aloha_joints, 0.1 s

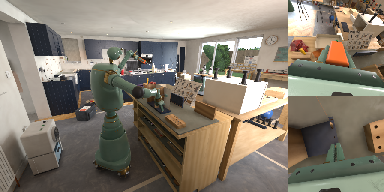R joints 76 52 -91 102 78 -71 65, 529 -253 906, 37 8 -93, 21 -98 0, 6. L joints 56 80 1 108 109 -102 47, 467 491 1358, 87 0 -49, -2 -100 -2, 42. Torso joints 363. Base. Camera 140 -1303 1431, 18 93 -32, 98 -19 -1
[0.977, 1.391, 0.023, 1.881, 1.906, -1.774, 0.822, 0.38, 1.333, 0.914, -1.590, 1.780, 1.368, -1.231, 1.127, 0.06, 0.363, 0.000, 0.000, 0.000]

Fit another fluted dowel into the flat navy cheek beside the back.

[0.989, 1.388, 0.012, 1.881, 1.903, -1.775, 0.824, 0.29, 1.317, 0.908, -1.593, 1.763, 1.352, -1.213, 1.119, 0.00, 0.363, 0.000, 0.000, 0.000]
